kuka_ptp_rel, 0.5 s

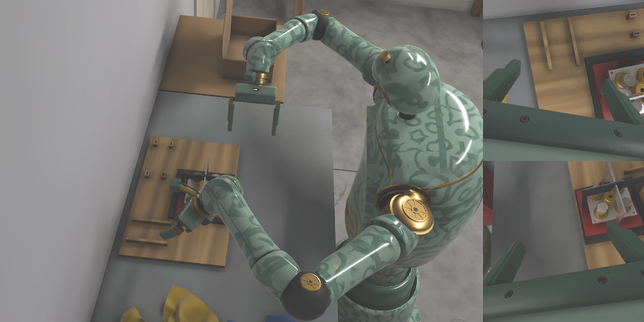R joints 100 49 -81 111 -79 69 -57, 461 -66 187, -6 73 -68, 100 8 0, 110. L joints 113 54 -101 108 -125 70 23, 601 226 138, 54 -18 -82, -31 -95 0, 110. Torso joints 265. Camera 392 960 1234, 6 -65 -75, -99 -15 6

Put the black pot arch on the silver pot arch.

R: PTP_REL {A1 -0.07, A2 -0.08, A3 -0.03, A4 -0.22, A5 0.03, A6 0.03, A7 -0.17}
L: PTP_REL {A1 5.40, A2 8.67, A3 1.48, A4 6.10, A5 3.71, A6 5.50, A7 -6.42}
